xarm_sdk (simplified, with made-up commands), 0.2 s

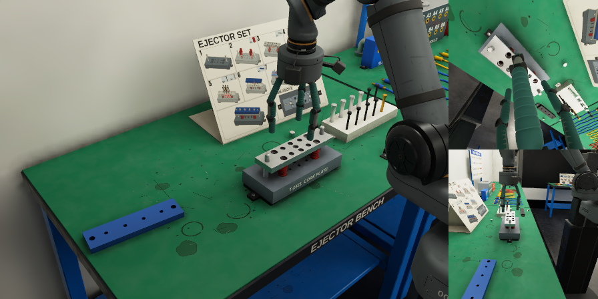R -53 -527 145, 0 0 -100, 0 -100 0, 92. Base. Camera 681 105 722, -52 -64 -56, -78 63 0
arm.set_servo_cartesian([-53.1, -527.4, 144.5, -179.7, 0.3, -0.1])
arm.set_gripper_position(612)
base.move(0.0, 0.0, 0.0)

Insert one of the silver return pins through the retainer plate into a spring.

arm.set_servo_cartesian([-53.3, -527.5, 144.6, -179.7, 0.3, -0.1])
base.move(-11.9, 0.0, -1.2)
